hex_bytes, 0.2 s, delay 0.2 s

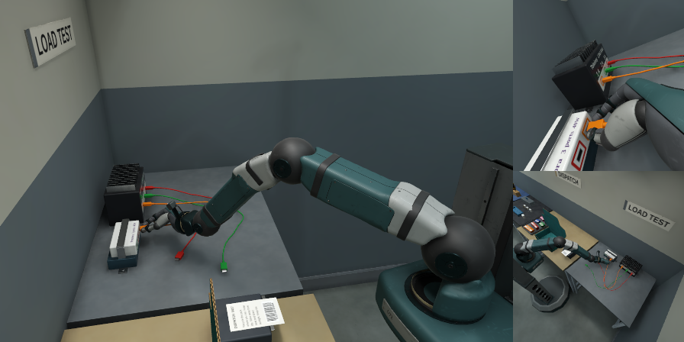R -337 648 973, -91 40 -9, -7 6 100, 3, tips 12 35 123, 15 61 125, 6 45 63. Base. Camera 705, 0 43 90, 100 0 0

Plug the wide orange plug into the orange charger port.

8098007FD800800800FFF800800800800800800800800800800800800
